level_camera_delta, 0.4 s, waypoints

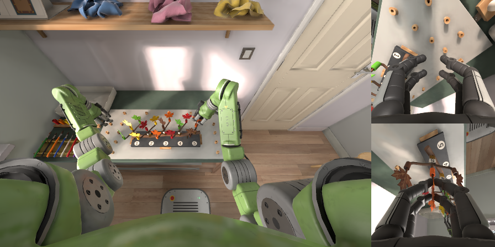R 64 561 392, -37 92 12, -34 -1 -94, 0, tips 18 -5 147, 18 8 147, -18 5 147, -18 -9 146. L -494 646 445, 17 98 12, -59 0 81, 27, tips 19 21 147, 18 -22 147, -18 -21 147, -18 21 147. Base. Head 0 57. Camera 1629, 0 84 54, 100 0 0

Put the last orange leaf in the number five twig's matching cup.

R501509500502500503500t500508496i500489495m500491496r500508497 L500500500500500500501t500500500m500500500r500500500 B500500500 E500500
